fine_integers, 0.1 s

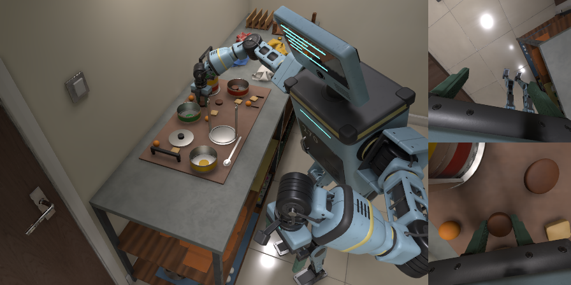R 304 -719 24, -1 0 -100, -58 82 0, 42. L 498 340 358, 0 0 -100, 0 -100 0, 110. Base. Camera 779 627 1077, -27 -67 -69, -92 40 -4
30400,-71860,2392,9483,-29896,-53,4194,49816,33996,35794,31380,5,-12,11000,0,0,0

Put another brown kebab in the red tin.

29965,-71551,5983,8462,-30216,-34,4046,49805,34012,35806,31379,5,-8,11000,5,-1,0
